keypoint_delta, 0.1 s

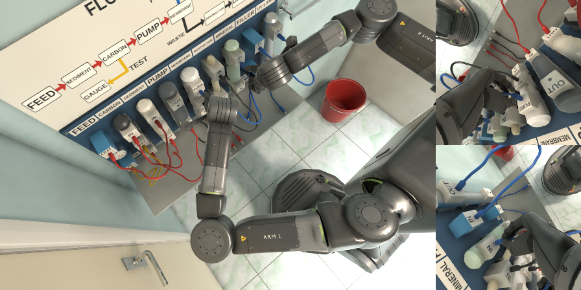R 29 670 541, -64 37 68, 51 86 1, 0, tips 16 42 122, 24 52 124, 8 53 122, -10 41 60, -21 40 54. L -110 669 436, -36 29 89, -18 -95 24, 11, tips 15 -34 124, 24 -60 126, 6 -61 125, -10 -40 66, -21 -39 60. Base. Camera 972, -10 92 37, 99 11 0

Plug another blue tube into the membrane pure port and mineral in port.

R501501500500500499500500499t503524489i497488495m497491496r500501498l500500499 L502500500499510497496493501t500496500i500507500m500505500r500500500l500500500
